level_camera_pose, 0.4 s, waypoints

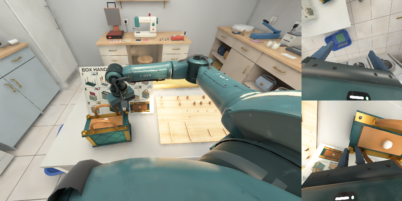R -129 425 341, 0 100 0, -81 0 -59, 20. L -547 150 125, 0 100 0, -39 0 -92, 110. Base. Head -29 46. Camera 576, 0 72 70, 100 0 0
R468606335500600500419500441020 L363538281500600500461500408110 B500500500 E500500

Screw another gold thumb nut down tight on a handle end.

R468606335500600500406500533000 L363537281 E501500
